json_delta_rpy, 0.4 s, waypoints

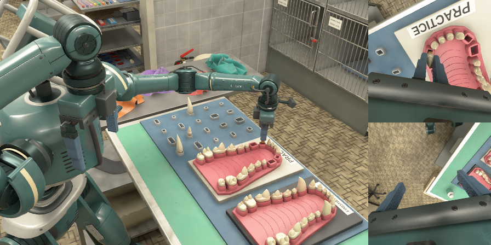R 299 -186 477, 0 0 -100, 0 100 0, 110. L 526 481 89, 0 1 -100, 20 -98 -1, 13. Base. Camera 654 -656 910, -29 77 -57, 94 35 -1

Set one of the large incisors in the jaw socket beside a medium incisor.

{"right": {"position": {"x": 0.2, "y": -0.3, "z": -0.3}}, "left": {"position": {"x": 0.2, "y": 0.0, "z": -15.3}, "rotation": {"roll": 0.0, "pitch": 0.0, "yaw": 0.5}, "grip": 0.00}, "base": {"forward": -0.6, "left": -0.3, "turn_left": 0.0}}
